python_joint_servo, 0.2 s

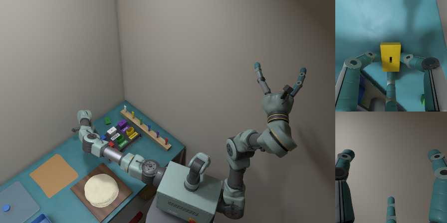R joints 164 -16 33 57 33 -147 165, 229 -145 982, 96 21 18, 27 -86 -44, 142, tips 0 -82 147, 71 41 147, -71 41 147. L joints 85 89 -107 53 -101 86 6, 268 771 15, 0 0 -100, 37 93 0, 35, tips 0 26 146, 23 -14 146, -21 -12 146. Torso joints 381. Base. Camera -511 -8 1533, 62 19 -76, 37 -93 7
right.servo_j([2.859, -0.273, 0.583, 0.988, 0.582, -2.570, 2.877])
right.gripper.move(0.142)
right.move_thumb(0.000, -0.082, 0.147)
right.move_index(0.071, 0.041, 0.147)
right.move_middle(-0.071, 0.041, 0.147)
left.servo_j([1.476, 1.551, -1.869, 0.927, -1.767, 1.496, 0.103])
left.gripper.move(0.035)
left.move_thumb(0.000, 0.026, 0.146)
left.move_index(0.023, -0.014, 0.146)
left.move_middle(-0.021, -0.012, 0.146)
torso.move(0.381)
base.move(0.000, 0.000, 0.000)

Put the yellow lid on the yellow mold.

left.servo_j([1.511, 1.565, -1.837, 0.945, -1.839, 1.562, 0.105])
left.gripper.move(0.020)
left.move_thumb(0.000, 0.016, 0.143)
left.move_index(0.011, -0.006, 0.141)
left.move_middle(-0.010, -0.006, 0.142)
